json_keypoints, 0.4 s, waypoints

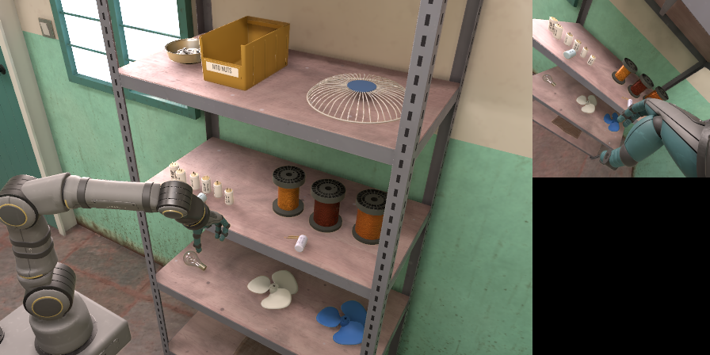R 318 -273 181, -4 6 -100, 99 -16 -5, 52, tips 13 8 105, 18 72 106, 3 73 105. Camera -337 -843 937, 71 44 -55, 53 -85 0
{"arm": {"points": [322.8, -280.9, 300.8, 282.9, -267.5, 182.8, 353.9, -278.7, 179.5], "thumb": [12.7, 8.0, 104.5], "index": [17.7, 71.8, 105.6], "middle": [3.5, 73.3, 105.3]}}

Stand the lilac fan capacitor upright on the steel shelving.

{"arm": {"points": [423.3, -321.8, 266.6, 388.6, -290.6, 151.6, 443.3, -321.0, 144.1], "thumb": [12.8, 14.6, 104.5], "index": [17.7, 67.4, 105.5], "middle": [3.5, 68.0, 104.8]}}
